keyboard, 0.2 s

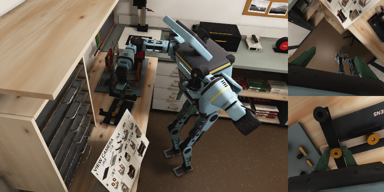R -121 1081 1182, 0 100 0, -32 0 -95, 38. L 244 822 825, -24 97 -10, -37 0 93, 110. Base. Camera 1175, 2 68 73, 100 -3 0

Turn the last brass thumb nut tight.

R> d1 q24
